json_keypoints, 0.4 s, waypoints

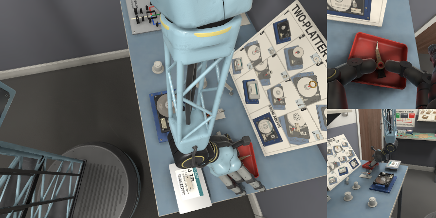R 716 194 28, 71 3 -70, 25 -95 21, 14, tips 0 -21 158, 30 97 176, 0 16 160, -30 95 175. Camera 472 103 658, -4 37 -93, 99 10 -1
{"arm": {"points": [630.1, 189.8, 111.9, 711.4, 209.7, 24.3, 719.7, 177.5, 31.2], "thumb": [0.0, -21.3, 157.8], "index": [30.3, 97.0, 175.5], "middle": [0.0, 15.9, 160.3], "ring": [-30.3, 95.4, 175.4]}}

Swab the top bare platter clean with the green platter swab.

{"arm": {"points": [629.4, 193.5, 155.9, 708.7, 221.5, 66.5, 721.3, 172.9, 77.2], "thumb": [0.0, -28.9, 158.3], "index": [30.3, 121.0, 160.0], "middle": [0.0, 25.6, 160.3], "ring": [-30.3, 122.4, 158.9]}}
